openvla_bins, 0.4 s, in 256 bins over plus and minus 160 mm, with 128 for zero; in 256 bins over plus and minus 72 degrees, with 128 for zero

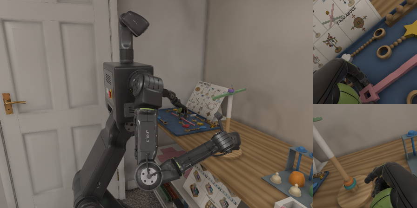R 308 162 965, -16 25 96, 98 -9 19, 47, tips 15 4 125, 16 89 126, 6 43 74, -10 40 66, -21 39 60. L 213 112 1706, -1 96 27, -92 10 -38, 26, tips 17 -24 126, 21 -66 125, 3 -65 125, -10 -40 66, -21 -39 60. Base. Camera 1383, 0 -96 -27

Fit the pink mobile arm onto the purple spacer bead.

128 128 128 128 128 128 124 128 128 128 128 128 128 128 128 128 128 128 128 128 128 128 128 110 122 128 128 128 31 128 128 128 128 128 128 129 129 127 128 128 128 128 128 128 128 128 128
